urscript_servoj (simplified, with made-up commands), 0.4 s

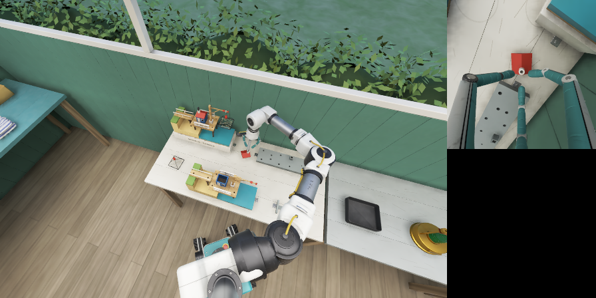R joints 79 58 -86 76 -95 83 -125, 578 -375 92, 0 0 -100, 80 -60 0, 32, tips 0 -22 199, 19 11 200, -19 12 200. Torso joints 390. Base. Camera 57 -31 1100, 48 -15 -86, -31 -95 0
servoj([1.3837, 1.0151, -1.4979, 1.3293, -1.6552, 1.4472, -2.1772])
rq_move(208)
set_thumb([0.000, -0.022, 0.199])
set_index([0.019, 0.011, 0.200])
set_middle([-0.019, 0.012, 0.200])
set_torso([0.390])
set_base([0.000, 0.000, 0.0000])

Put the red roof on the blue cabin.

servoj([1.3444, 1.0087, -1.5044, 1.3164, -1.6688, 1.3956, -2.1854])
set_thumb([0.000, -0.023, 0.200])
set_index([0.019, 0.011, 0.199])
set_base([0.000, 0.000, -0.0001])
